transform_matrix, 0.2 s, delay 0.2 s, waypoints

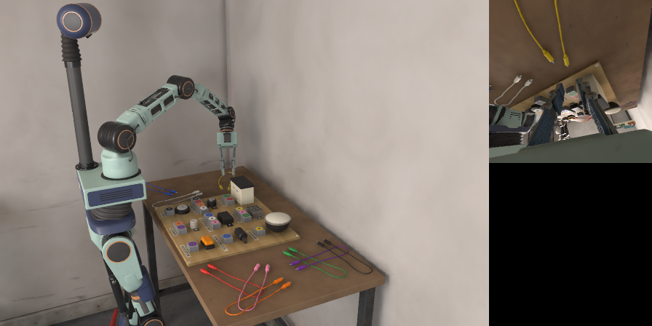R 534 156 97, -20 -53 -82, 94 -35 -1, 31. Base. Camera -202 -1692 873, 38 86 -35, 91 -41 -1
matrix: 0.279 0.939 -0.204 0.534 0.771 -0.345 -0.535 0.156 -0.572 -0.008 -0.820 0.097; gripper: 0.031
base: 0.000 0.000 0.000

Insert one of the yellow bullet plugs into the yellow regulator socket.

matrix: 0.294 0.920 -0.258 0.537 0.697 -0.391 -0.601 0.164 -0.654 -0.003 -0.757 0.066
